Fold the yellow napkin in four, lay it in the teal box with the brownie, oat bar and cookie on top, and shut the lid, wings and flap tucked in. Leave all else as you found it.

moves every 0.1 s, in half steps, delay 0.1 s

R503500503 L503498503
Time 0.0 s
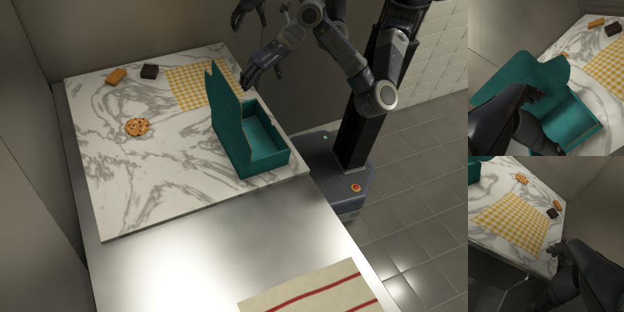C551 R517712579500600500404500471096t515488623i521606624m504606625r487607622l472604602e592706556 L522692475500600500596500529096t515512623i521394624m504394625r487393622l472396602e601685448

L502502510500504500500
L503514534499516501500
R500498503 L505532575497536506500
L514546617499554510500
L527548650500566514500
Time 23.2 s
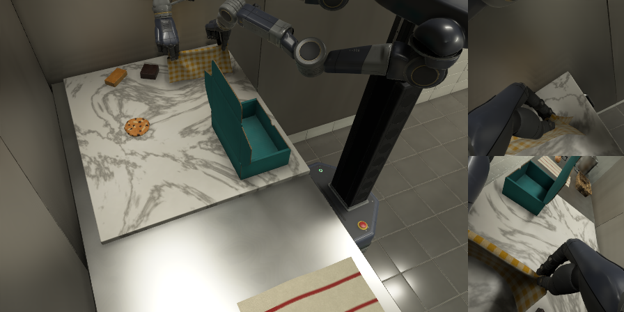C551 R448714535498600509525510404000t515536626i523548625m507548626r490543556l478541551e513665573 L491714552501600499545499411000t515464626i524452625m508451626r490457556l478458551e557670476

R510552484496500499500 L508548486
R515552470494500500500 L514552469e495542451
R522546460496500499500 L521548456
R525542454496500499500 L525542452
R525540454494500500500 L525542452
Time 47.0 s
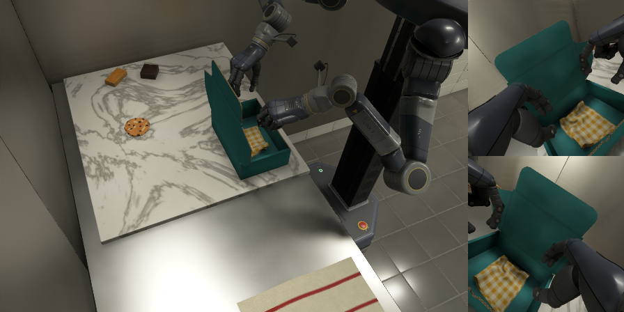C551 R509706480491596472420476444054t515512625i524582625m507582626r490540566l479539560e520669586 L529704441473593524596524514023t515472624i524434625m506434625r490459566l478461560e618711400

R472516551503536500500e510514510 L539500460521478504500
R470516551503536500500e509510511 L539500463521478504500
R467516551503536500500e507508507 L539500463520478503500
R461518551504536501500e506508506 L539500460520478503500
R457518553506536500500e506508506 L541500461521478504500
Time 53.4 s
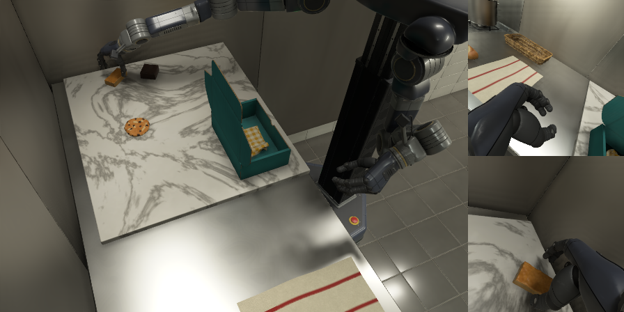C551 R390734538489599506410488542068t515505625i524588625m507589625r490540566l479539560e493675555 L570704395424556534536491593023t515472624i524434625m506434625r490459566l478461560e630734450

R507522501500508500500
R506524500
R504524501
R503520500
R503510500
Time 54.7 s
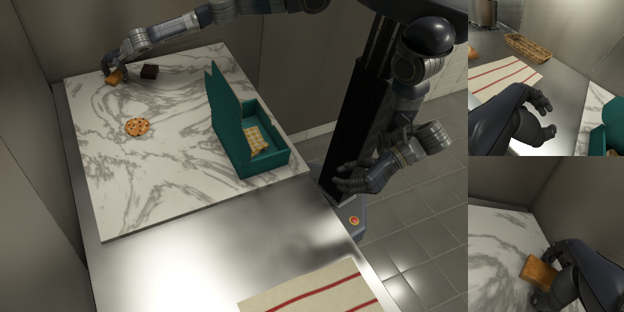C551 R391741538489599506412488546068t515506624i524588625m507589625r490540566l479539560e493678551 L570704395424556534536491593023t515472624i524434625m506434625r490459566l478461560e630734450

Rt500499501
hold
Rt500506500i500494500m500495500
Rt499504500
Ri500495500m500495500
Rt500505500i500495500m500495500
Ri500495500m500495500
Ri500495500m500495500
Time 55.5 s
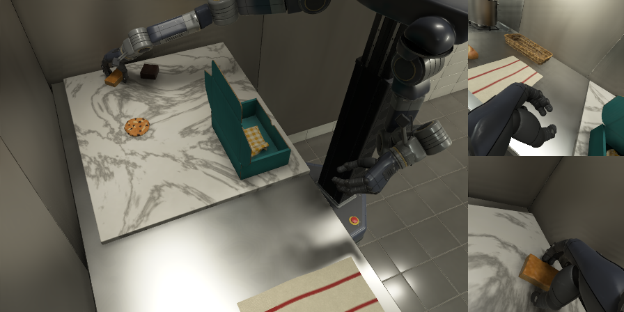C551 R391741538489599506412488546058t515509624i524582625m506583625r490540566l479539560e493678552 L570704395424556534536491593023t515472624i524434625m506434625r490459566l478461560e630734450

Rt500504500i500495500m500495500
Rt500504500i500495500m500495500
Rt500504500i500495500m500495500
Rt500504500i500495500m500494500
Rt499500500i500495500m500494500
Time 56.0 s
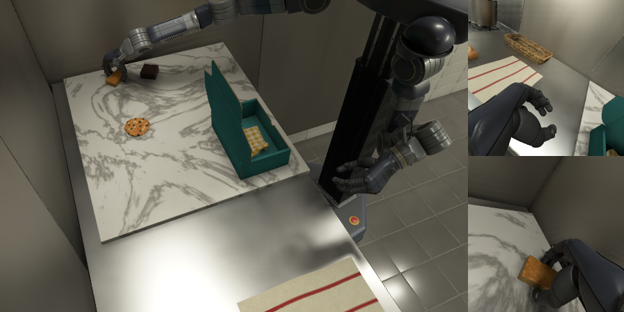C551 R391742538489599506412488546044t515515624i524574625m506575626r490540566l479539560e493678552 L570704395424556534536491593023t515472624i524434625m506434625r490459566l478461560e630734450

Rt500503500i500499500m500499499
Rt500507500i500499500m500499499r500500497l500501498
Rt500508499l501500497
Rt501508499i500498499m500497499r500500497l501500497
Ri500496499m500495499r500500497l501500498
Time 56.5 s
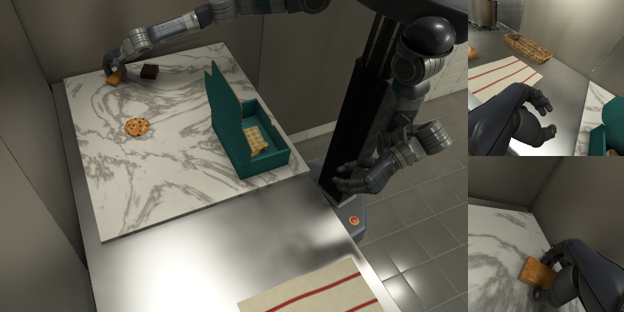C551 R391741538489599506412488546042t515516625i524572626m507573625r490540564l479539558e493678552 L570704395424556534536491593023t515472624i524434625m506434625r490459566l478461560e630734450

Rr500500497l500500498
Rl500501498
Rr500501498
R503488500
R503468500e496480507
R504452501t500507499m499497499r499501499l500500499
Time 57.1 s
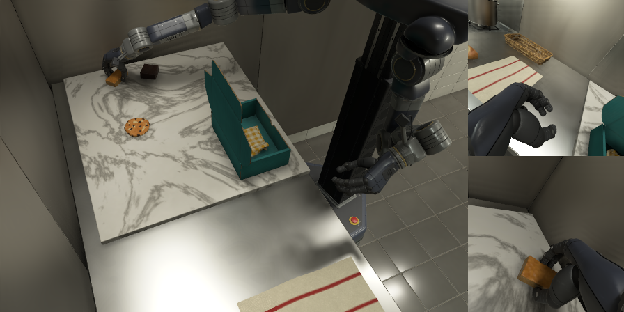C551 R391740538489599506412488546040t516517624i524572625m507572625r490541560l479540554e493678552 L570704395424556534536491593023t515472624i524434625m506434625r490459566l478461560e630734450

R507446498
R518452487
R532458470
R553470460500502500500
R570476454501504501500e506490534
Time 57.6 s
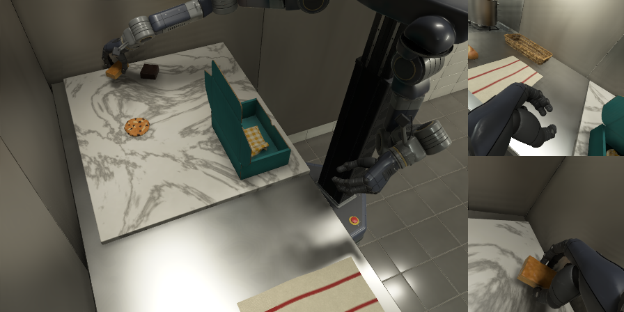C551 R396728534489599506412487546040t516517624i524572625m506572625r490541559l478540554e493672559 L570704395424556534536491593023t515472624i524434625m506434625r490459566l478461560e630733451

R582480457501504501500e509488537
R587482462
R592484469
R593484473500496500500
R593486476500492500500
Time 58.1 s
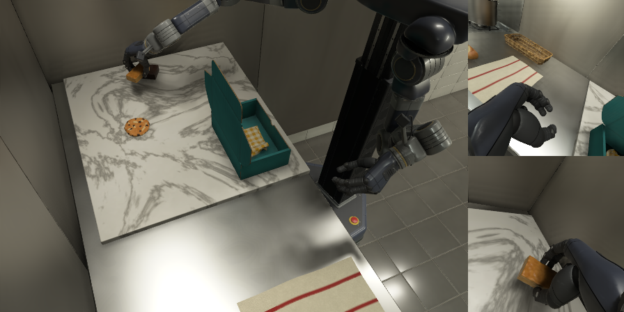C551 R419723523487599507413486548040t516517624i524572625m506572625r490541559l478540554e496671570 L570704395424556534536491593023t515472624i524434625m506434625r490459566l478461560e630734450

R593486479501492499500e512496528
R593486479501490499500e510492524
R593488479500486500500e513496527
R595488480500484500500e513500524
R595488480500484500500e510500518
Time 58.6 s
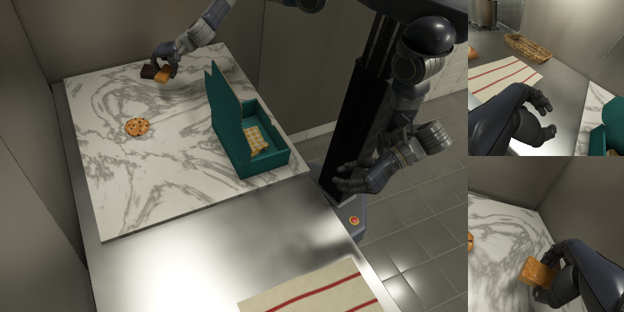C551 R446719517485599506408484537040t516517624i524572625m506572625r490541559l478540554e501670580 L570704395424556534536491593023t515472624i524434625m506434625r490459566l478461560e630733451

R594490478500482500500e507502510
R593490476501480499500e504502507
R592490472501478499500
R592492469500478500500e496500493
R590492465500476500500e490498485
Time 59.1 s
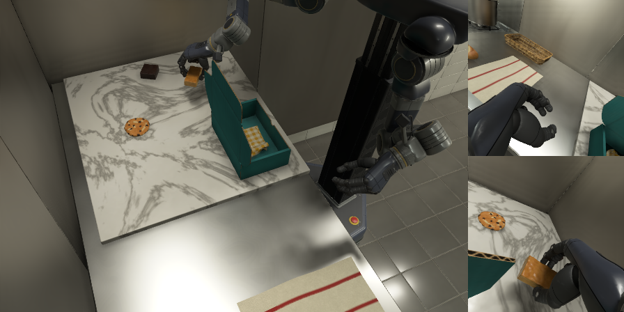C551 R471717510483599503403483519040t516517624i524572625m506572625r490541559l478540554e501671582 L570704395424556534536491593023t515472624i524434625m506434625r490459566l478461560e630734450

R587492462500474500500e487502473
R586494458500474500500e481504462
R583494452500472500500e477504452
R577496447500470500500e477506441
R573496443500470500500e477506430
